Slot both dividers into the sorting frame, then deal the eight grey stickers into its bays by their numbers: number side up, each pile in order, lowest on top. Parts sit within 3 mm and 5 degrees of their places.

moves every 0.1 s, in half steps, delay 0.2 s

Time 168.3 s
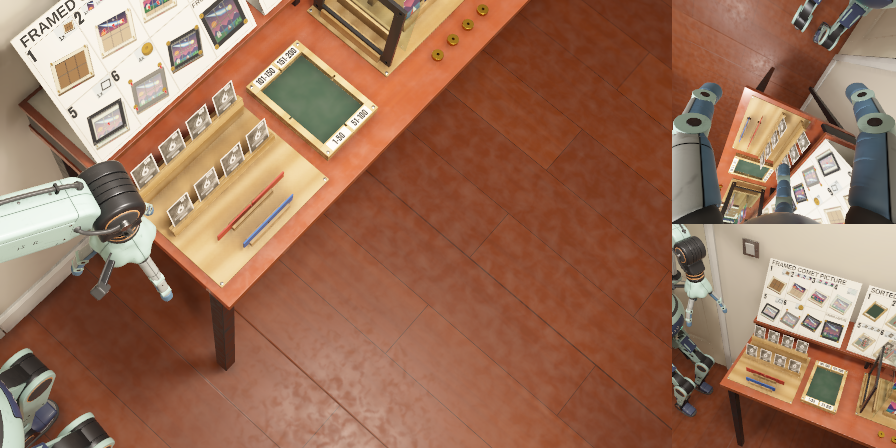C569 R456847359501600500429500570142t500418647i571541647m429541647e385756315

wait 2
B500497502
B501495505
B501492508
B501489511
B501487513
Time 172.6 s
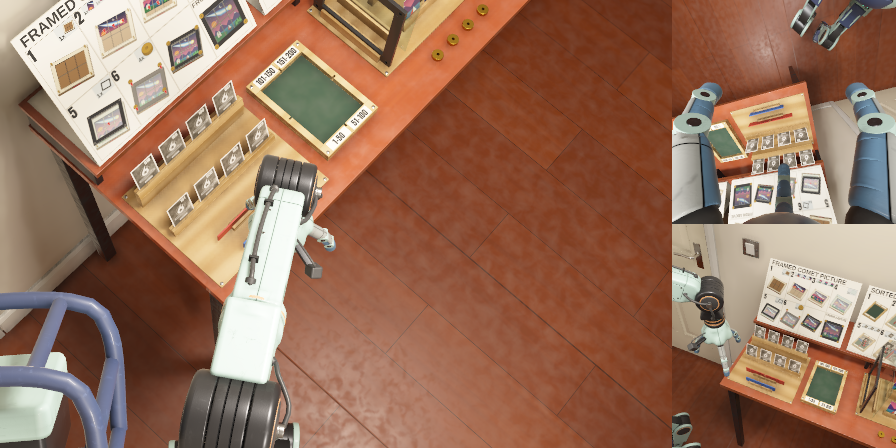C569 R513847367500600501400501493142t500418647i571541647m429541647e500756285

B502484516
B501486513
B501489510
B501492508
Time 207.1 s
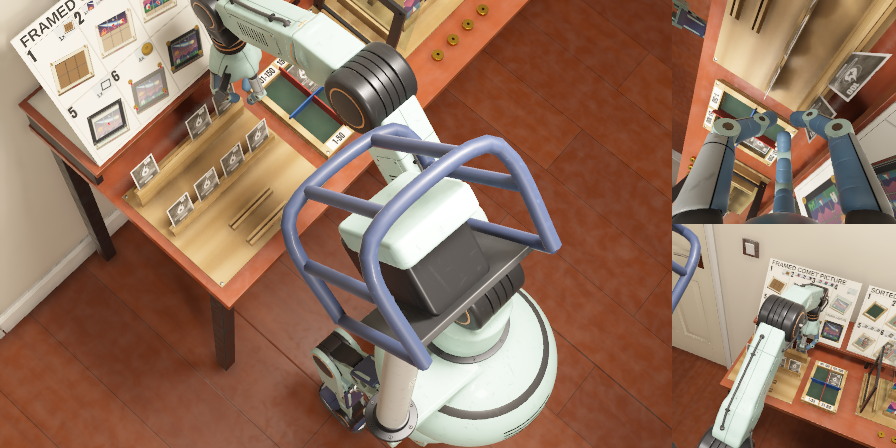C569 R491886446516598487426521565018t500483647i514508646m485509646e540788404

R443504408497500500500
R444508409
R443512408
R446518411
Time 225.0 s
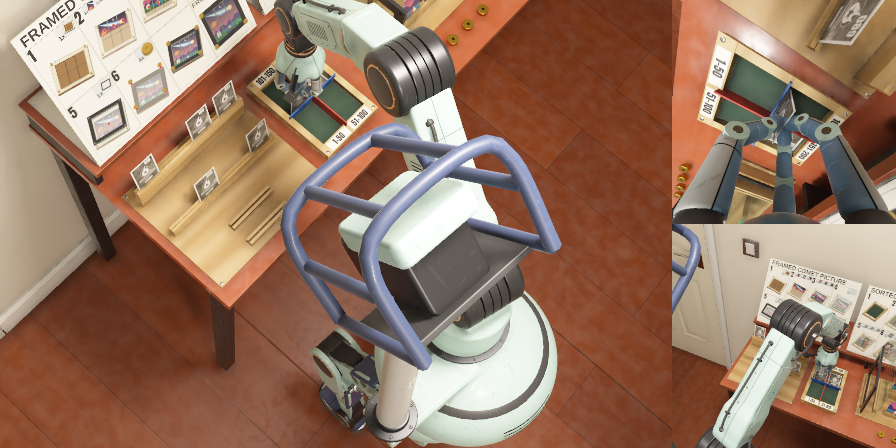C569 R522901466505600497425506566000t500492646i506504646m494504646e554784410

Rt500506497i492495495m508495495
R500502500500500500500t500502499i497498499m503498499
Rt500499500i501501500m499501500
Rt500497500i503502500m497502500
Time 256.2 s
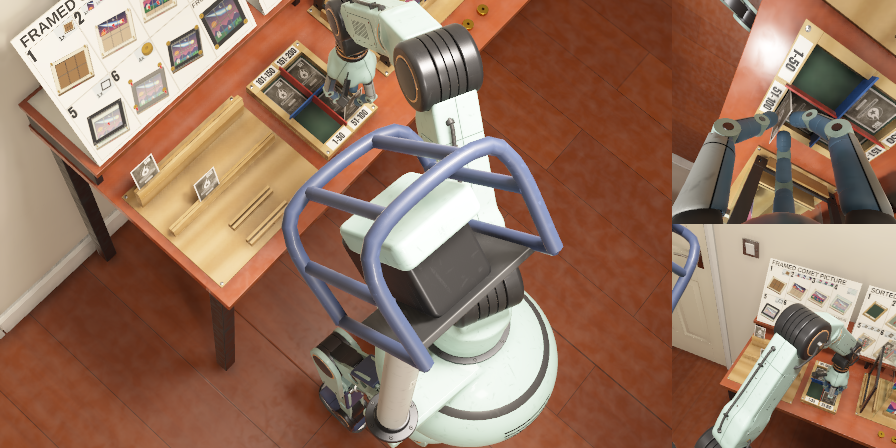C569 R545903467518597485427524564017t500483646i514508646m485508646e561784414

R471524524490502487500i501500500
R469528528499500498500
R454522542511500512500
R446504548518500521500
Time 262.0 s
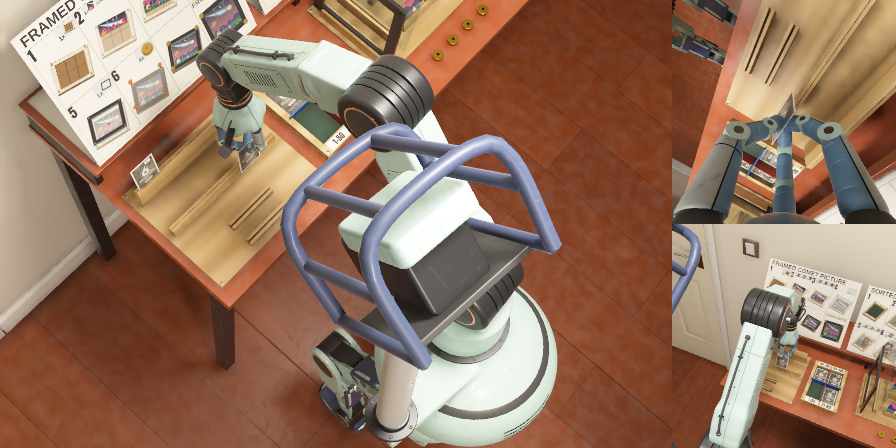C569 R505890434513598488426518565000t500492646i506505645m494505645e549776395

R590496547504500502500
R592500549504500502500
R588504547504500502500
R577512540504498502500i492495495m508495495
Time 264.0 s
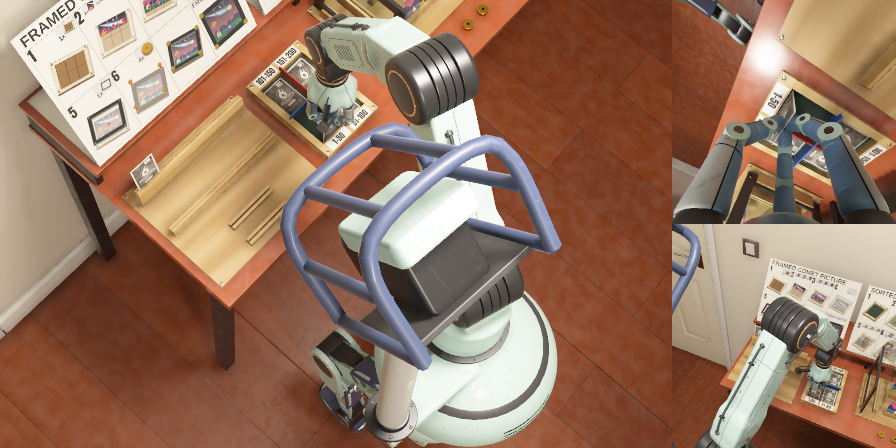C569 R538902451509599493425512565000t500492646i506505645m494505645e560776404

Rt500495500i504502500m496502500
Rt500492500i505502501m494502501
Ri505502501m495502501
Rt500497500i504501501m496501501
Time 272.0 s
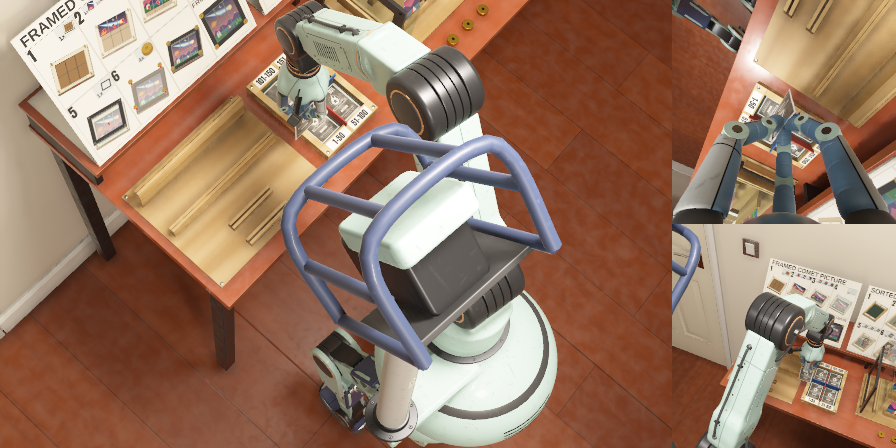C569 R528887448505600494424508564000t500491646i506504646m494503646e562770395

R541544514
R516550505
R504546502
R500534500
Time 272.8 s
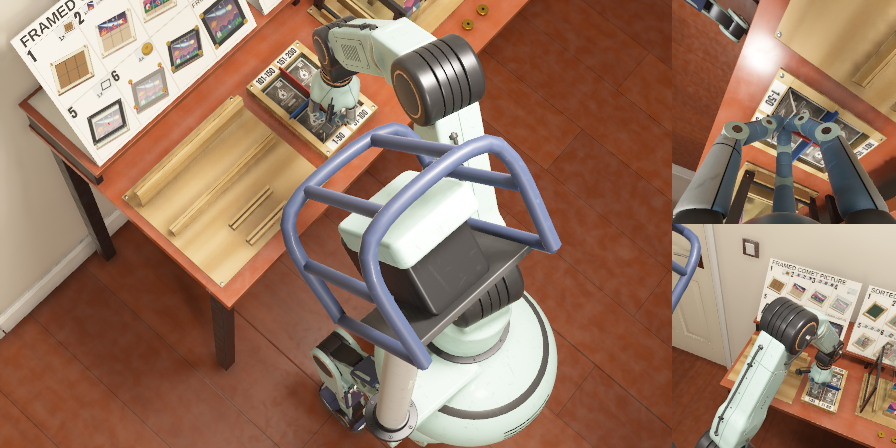C569 R538901452504600496423506564000t500491646i506504646m494503646e562774402

R499502498498500501500
R499502498
R500502500t500506497i492495495m508495495
Rt500502499i497498498m503498498
Rt500499500i501501500m499501500
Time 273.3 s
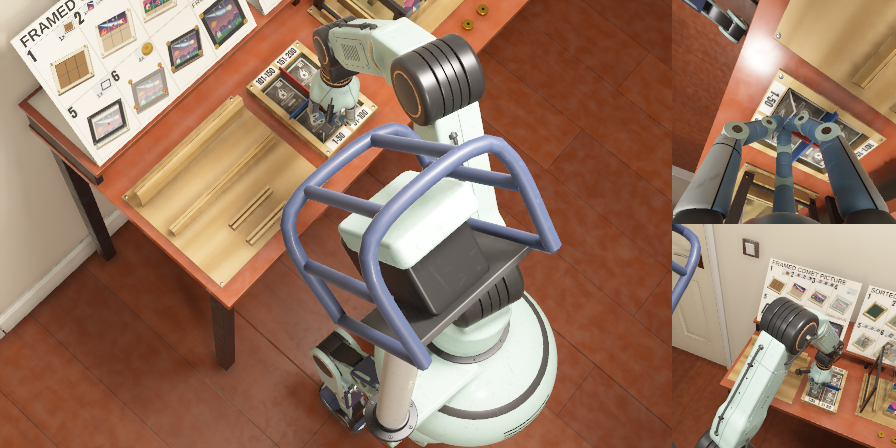C569 R538901451504600495423506564000t500491646i506504646m494503646e562774403

Rt500497500i503502500m497502500
Rt500495500i504502500m496502500
Rt500492500i507503500m493504500
Rt500495500
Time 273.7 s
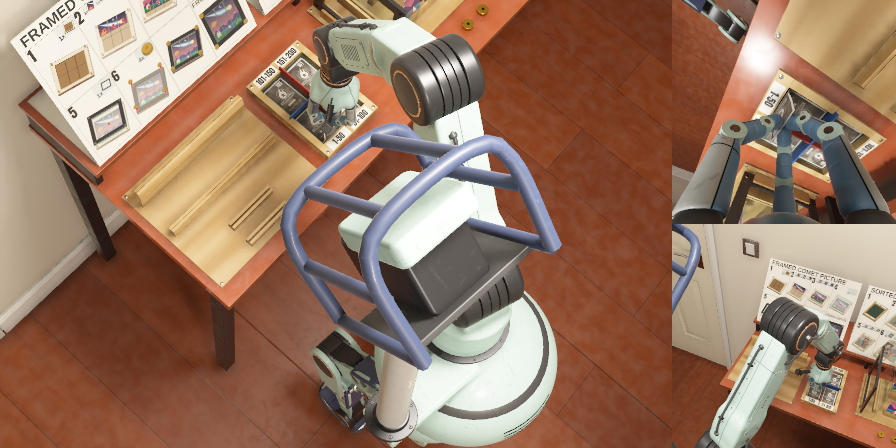C569 R538901451504600495423506564008t500487646i509506646m491506646e562774403

hold
hold
hold
R485506514490500487500
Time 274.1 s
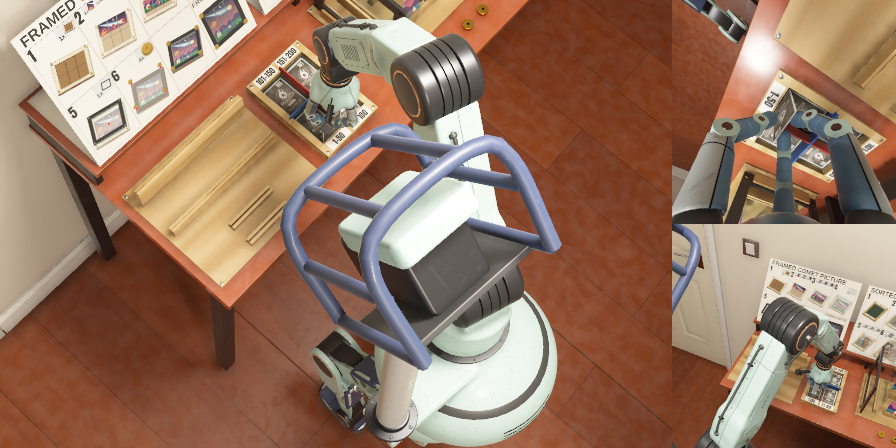C569 R538901451504600495423506564017t500483646i514508646m486508646e562774403

R471512524481502474500
R464516529477502470500
R466518528480502473500
R470524527490502483500
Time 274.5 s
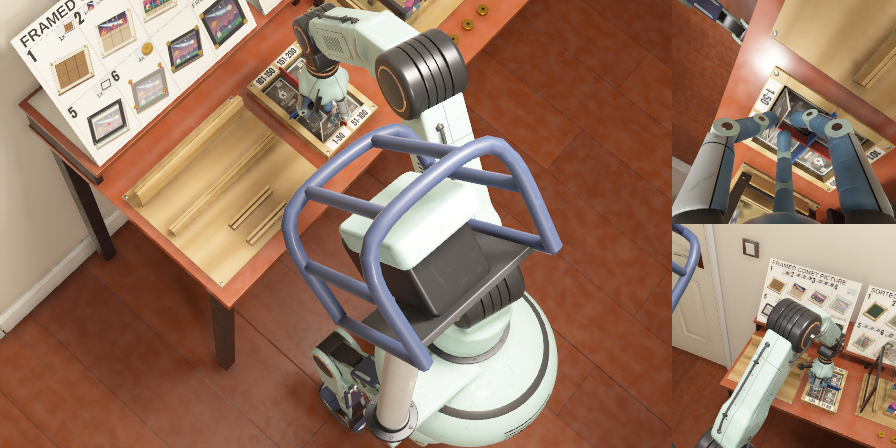C569 R533903455518597484426524563018t500483646i514508646m486509646e555783411

R469528528499500496500
R454518539511500512500
R443504548518500521500
R464478529515500516500
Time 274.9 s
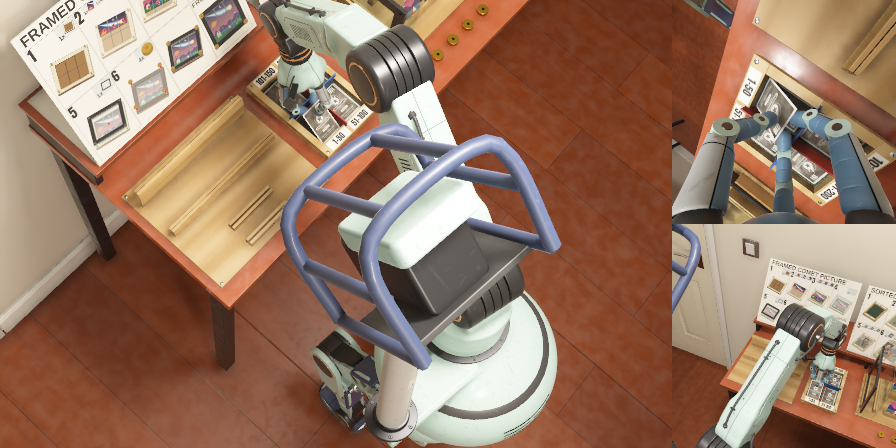C569 R526908462522596481428529563018t500483646i514508646m486509646e548794417

R495458504506500508500
R511458492
R514472489
R508486494
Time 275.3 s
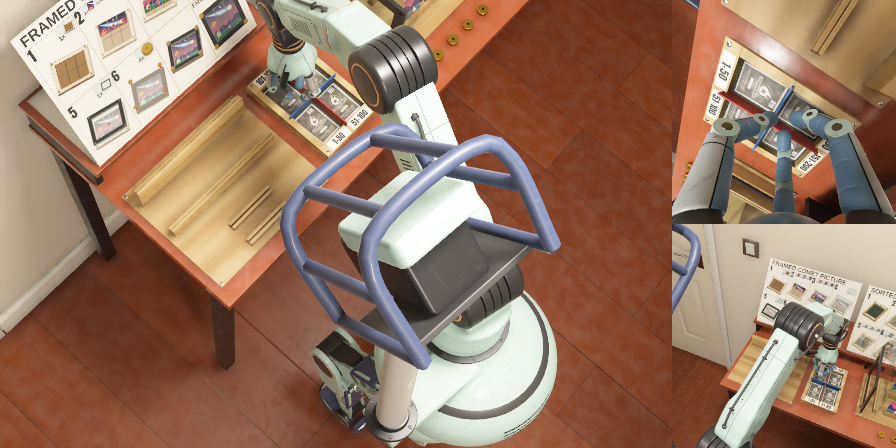C569 R522902465515598488426519565018t500483646i514508646m486509646e551789414

hold
R500500500
hold
R502496496t500494500i506504500m494503500
R508482484501500502500t500482500i516510500m484509500
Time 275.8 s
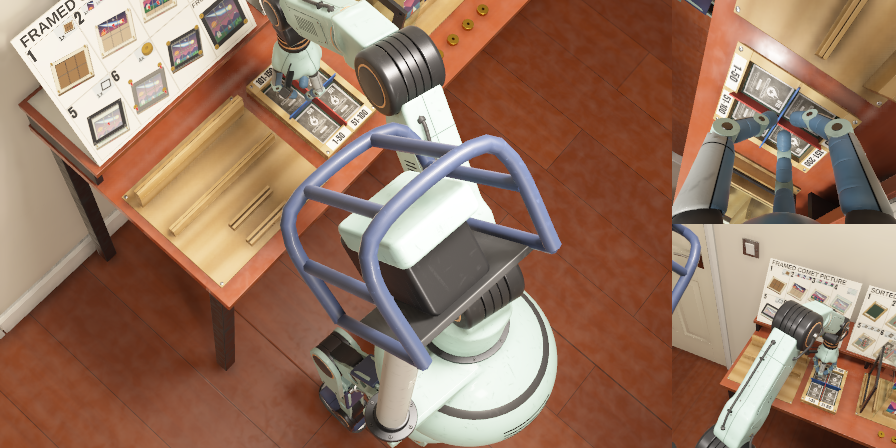C569 R523900464515598488426519565018t500483646i514508646m486509646e552787413

R513466468502500503500t500476500i522513500m478512500
R520448450505500506500
R526440435506500508500t500491500
R532442426508500507500
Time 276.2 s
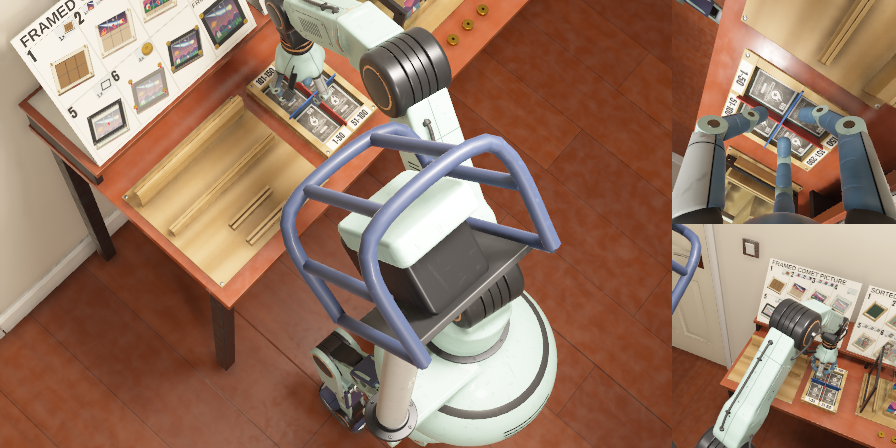C569 R526893458512599490426516565062t500460646i534520647m467519647e556779406

R534448419506500505500
R535456416505500506500
R536466415505500506500
R538474411505500506500
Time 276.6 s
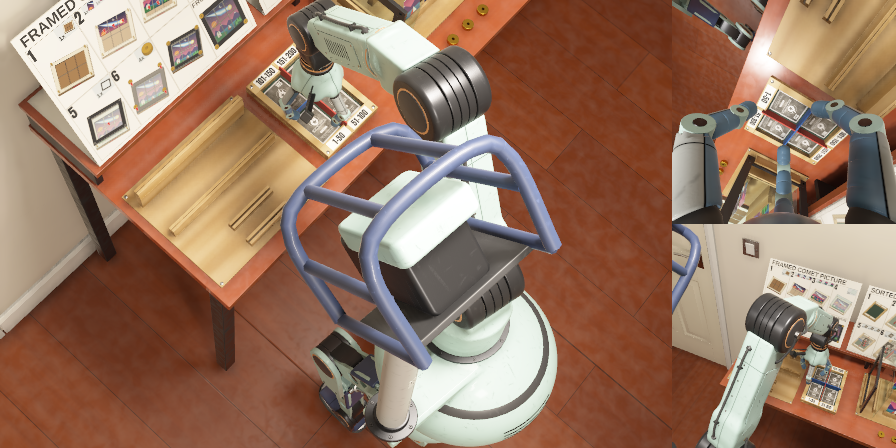C569 R533882441507600496425508566070t500457646i537522646m463521647e567765388

R537478410505500506500
R535482414504500505500
R534484422502500506500
R525488444501500504500
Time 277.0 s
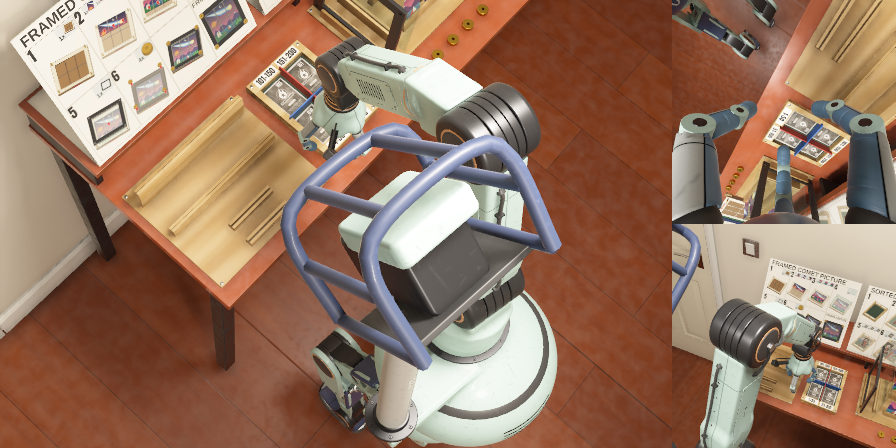C569 R539877424502600500425501566070t500457646i537522646m463521647e579757370

R516492465501500502500
R506498485
hold
R498500501
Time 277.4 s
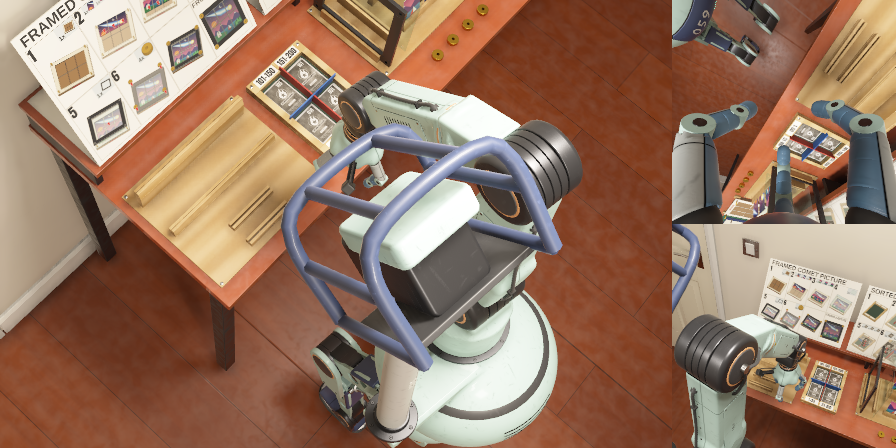C569 R544875413499600502425498566070t500457646i537522646m463521647e586756361

hold
hold
hold
hold
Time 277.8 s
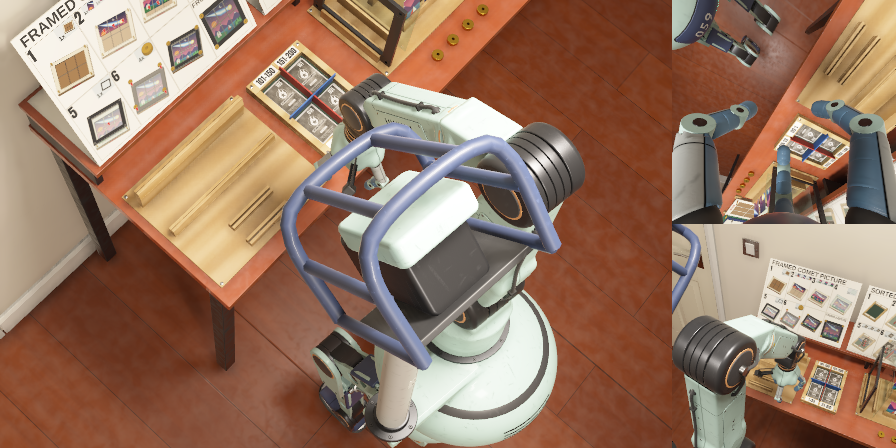C569 R544875413499600502425498566070t500457646i537522646m463521647e586756361

hold
hold
hold
hold
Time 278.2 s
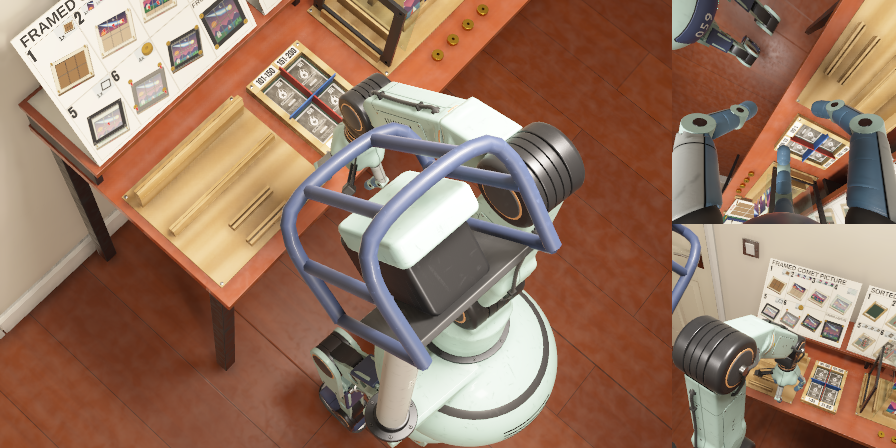C569 R544875413499600502425498566070t500457646i537522646m463521647e586756361

hold
hold
hold
hold
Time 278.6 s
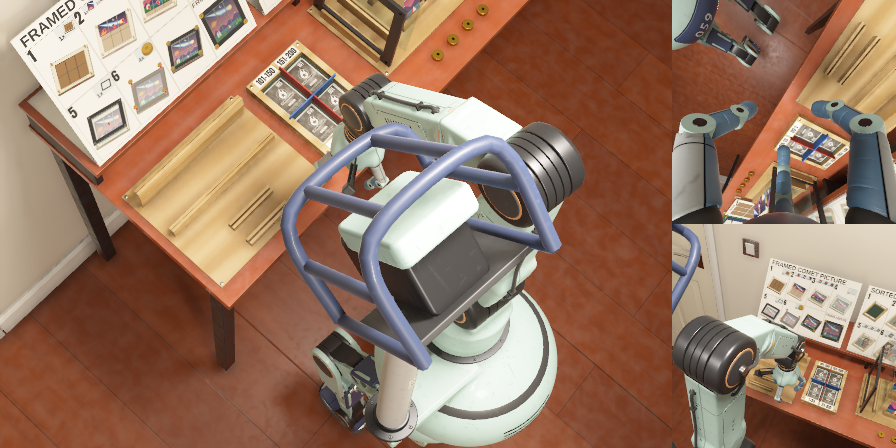C569 R544875413499600502425498566070t500457646i537522646m463521647e586756361

done
